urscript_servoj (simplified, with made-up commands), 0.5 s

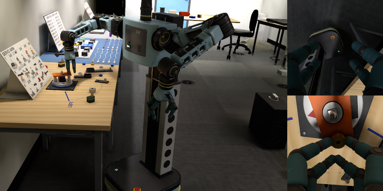R joints 92 102 -106 126 -96 82 -39, 310 -403 97, -6 3 -100, -45 -90 0, 17, tips 18 -12 129, 19 22 132, -19 5 130, -19 -5 130. L joints 31 120 -55 123 114 -62 163, 280 436 137, -6 -17 -98, 94 -34 0, 54, tips 19 35 131, 19 -35 131, -19 -35 131, -19 35 131. Torso joints 701. Base. Camera 1052 1287 674, -58 -73 -37, -80 60 6
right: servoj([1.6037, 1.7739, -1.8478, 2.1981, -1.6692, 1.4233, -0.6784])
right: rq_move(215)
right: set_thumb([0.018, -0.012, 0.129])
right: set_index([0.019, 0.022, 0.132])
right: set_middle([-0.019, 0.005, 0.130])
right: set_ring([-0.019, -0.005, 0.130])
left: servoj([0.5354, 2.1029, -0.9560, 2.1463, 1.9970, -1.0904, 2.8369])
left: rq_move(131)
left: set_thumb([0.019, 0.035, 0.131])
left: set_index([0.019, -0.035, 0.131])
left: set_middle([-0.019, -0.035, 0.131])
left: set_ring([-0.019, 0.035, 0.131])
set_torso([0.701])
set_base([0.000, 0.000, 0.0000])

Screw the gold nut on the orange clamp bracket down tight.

right: servoj([1.6012, 1.7747, -1.8475, 2.1955, -1.6592, 1.4145, -0.6323])
right: rq_move(250)
right: set_thumb([0.019, 0.010, 0.116])
right: set_index([0.019, -0.021, 0.106])
right: set_middle([-0.019, -0.030, 0.102])
right: set_ring([-0.019, 0.029, 0.102])
left: servoj([0.5354, 2.1025, -0.9566, 2.1451, 1.9973, -1.0905, 2.8356])
left: set_index([0.019, -0.035, 0.132])
left: set_middle([-0.019, -0.035, 0.132])
left: set_ring([-0.019, 0.035, 0.132])
set_base([0.000, 0.000, 0.0005])
